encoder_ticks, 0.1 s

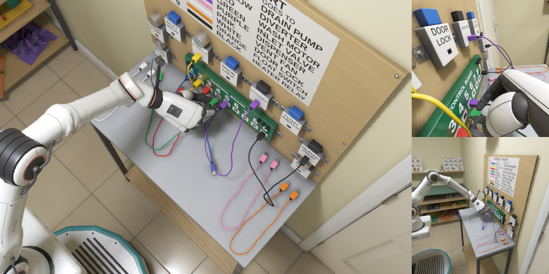R joints -13 37 93 118 -57 12, 822 -16 122, 72 -4 -69, -5 -100 0, 1, tips 21 53 176, 22 88 178, 9 64 89, -14 61 79, -31 59 72. Torso joints 493. Base. Camera 362 -459 1368, 27 27 -92, 69 -72 -1
1904,2464,3112,3393,1399,2187,1,21,53,176,22,88,178,9,64,89,-14,61,79,-31,59,72,493,0,0,2048

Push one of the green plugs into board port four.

1901,2458,3128,3358,1407,2182,1,22,61,174,23,79,175,9,64,89,-15,62,79,-31,59,72,493,0,0,2048
